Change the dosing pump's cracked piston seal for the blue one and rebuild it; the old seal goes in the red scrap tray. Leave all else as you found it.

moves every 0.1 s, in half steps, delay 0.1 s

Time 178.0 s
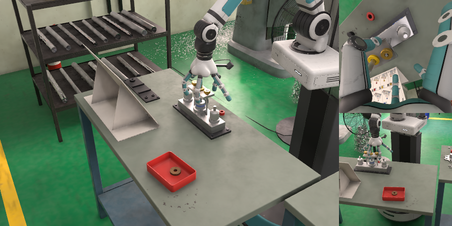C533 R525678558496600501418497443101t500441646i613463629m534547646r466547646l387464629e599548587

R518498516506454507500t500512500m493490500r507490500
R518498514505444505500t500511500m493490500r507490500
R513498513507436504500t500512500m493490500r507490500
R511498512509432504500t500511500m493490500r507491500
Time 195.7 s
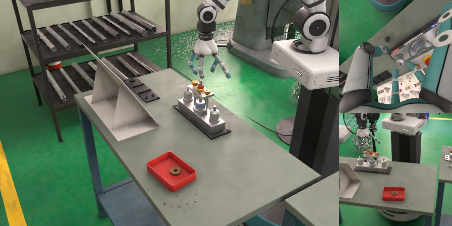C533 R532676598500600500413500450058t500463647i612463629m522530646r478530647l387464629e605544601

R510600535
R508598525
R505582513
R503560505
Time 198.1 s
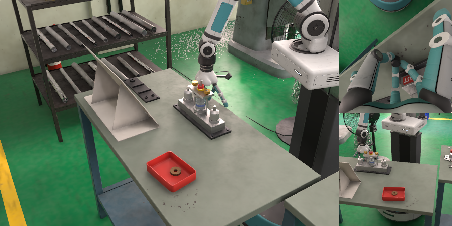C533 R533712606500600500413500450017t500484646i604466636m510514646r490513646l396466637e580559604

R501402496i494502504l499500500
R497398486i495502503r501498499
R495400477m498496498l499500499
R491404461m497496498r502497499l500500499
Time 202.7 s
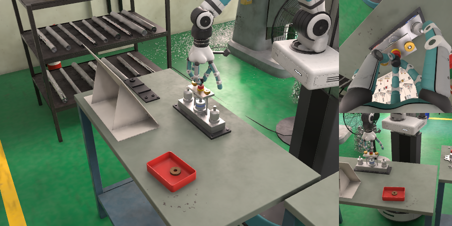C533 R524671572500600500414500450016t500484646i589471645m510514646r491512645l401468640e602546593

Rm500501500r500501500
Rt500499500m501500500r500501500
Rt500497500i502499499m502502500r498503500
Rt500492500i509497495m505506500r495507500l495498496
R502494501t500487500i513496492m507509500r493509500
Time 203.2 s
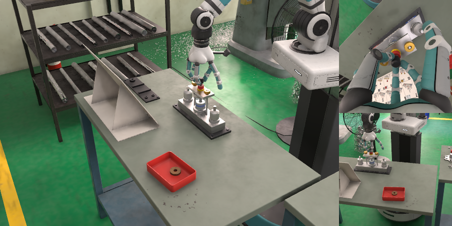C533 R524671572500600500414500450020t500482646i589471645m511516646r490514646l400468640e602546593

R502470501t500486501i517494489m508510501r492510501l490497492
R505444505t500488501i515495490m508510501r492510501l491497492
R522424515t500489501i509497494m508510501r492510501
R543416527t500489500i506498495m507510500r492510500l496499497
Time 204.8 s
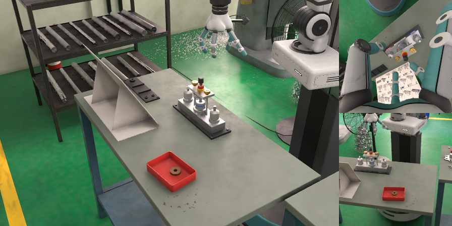C533 R542644582500600500414500450079t500452647i613464629m527538647r472539646l388463630e632538601

hold
hold
hold
hold
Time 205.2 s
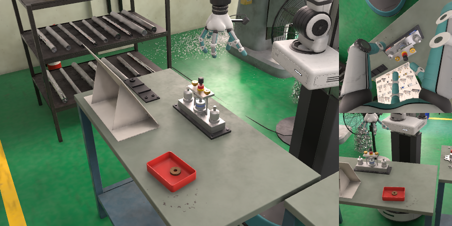C533 R542644582500600500414500450079t500452647i613464629m527538647r472539646l388463630e632538601

done
